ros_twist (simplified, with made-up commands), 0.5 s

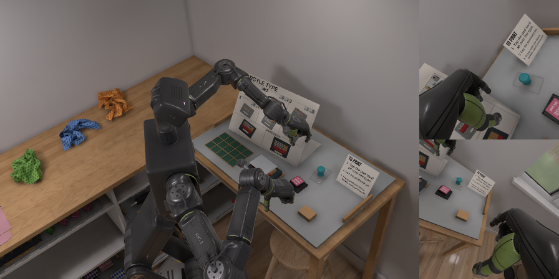R 357 -234 277, 1 0 -100, 95 32 1, 57, tips 15 -3 124, 15 96 126, 7 43 74, -10 40 66, -22 39 60. L 553 149 163, 4 1 -100, -100 -5 -4, 28, tips 15 -17 125, 15 -76 126, 6 -44 74, -10 -40 66, -22 -39 59. Base. Camera 107 -1128 1438, 4 74 -67, 98 -15 -11

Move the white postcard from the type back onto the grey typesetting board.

right_twist: {linear: {x: 0.025, y: 0.249, z: -0.115}, angular: {x: 0.01, y: -0.02, z: 0.12}}
right_gripper: {position: 0.057}
right_thumb: {thumb_x: 0.000, thumb_y: 0.000, thumb_z: 0.000}
right_index: {index_x: 0.000, index_y: 0.000, index_z: 0.000}
right_middle: {middle_x: 0.000, middle_y: 0.000, middle_z: 0.000}
right_ring: {ring_x: 0.000, ring_y: 0.000, ring_z: 0.000}
right_little: {little_x: 0.000, little_y: 0.000, little_z: 0.000}
left_twist: {linear: {x: -0.146, y: 0.173, z: 0.132}, angular: {x: -0.01, y: 0.03, z: -0.20}}
left_gripper: {position: 0.027}
left_thumb: {thumb_x: 0.000, thumb_y: 0.000, thumb_z: 0.000}
left_index: {index_x: 0.000, index_y: 0.000, index_z: 0.000}
left_middle: {middle_x: 0.000, middle_y: 0.000, middle_z: 0.000}
left_ring: {ring_x: 0.000, ring_y: 0.000, ring_z: 0.000}
left_little: {little_x: 0.000, little_y: 0.000, little_z: 0.000}
cmd_vel: {linear: {x: 0.000, y: 0.000}, angular: {z: 0.000}}
